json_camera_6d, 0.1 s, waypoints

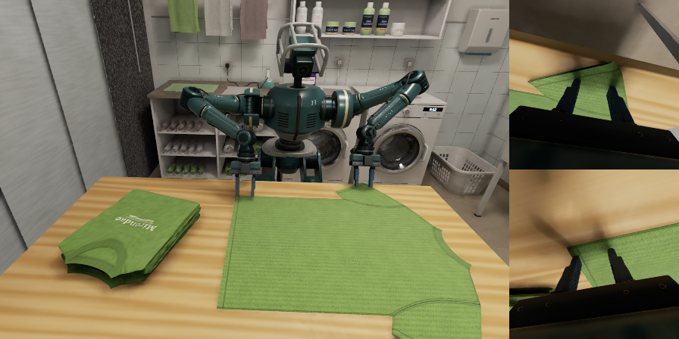R -36 90 1111, -3 100 5, 100 3 -2, 46. L 444 59 1193, -3 100 5, 100 3 -3, 46. Base. Camera 621, 2 -89 -46
{"right": {"position": [-0.036, 0.090, 1.111], "rotation": [0.017, -0.046, 0.999, 0.999, 0.028, -0.016], "gripper": 0.046}, "left": {"position": [0.444, 0.059, 1.193], "rotation": [0.027, -0.053, 0.998, 0.999, 0.031, -0.025], "gripper": 0.046}, "base": [0.000, 0.000, 0.000]}

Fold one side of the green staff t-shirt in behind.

{"right": {"position": [-0.036, 0.095, 1.114], "rotation": [0.017, -0.049, 0.999, 0.999, 0.029, -0.016], "gripper": 0.046}, "left": {"position": [0.443, 0.065, 1.196], "rotation": [0.022, -0.059, 0.998, 0.999, 0.029, -0.020], "gripper": 0.046}, "base": [0.000, 0.000, 0.000]}
